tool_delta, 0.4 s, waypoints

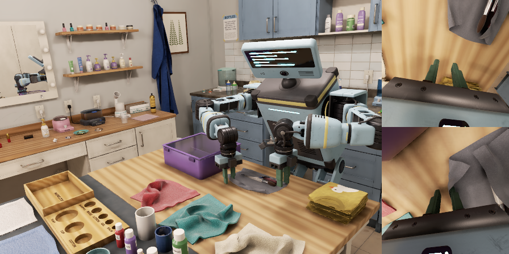R 129 600 1216, 0 100 0, 93 0 36, 24. L 315 536 1041, -1 100 0, 79 1 62, 31. Base. Camera 619, -2 27 96, 100 7 0

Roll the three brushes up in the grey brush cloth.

R520500500499500502500 L500500500500500500500 B500500500
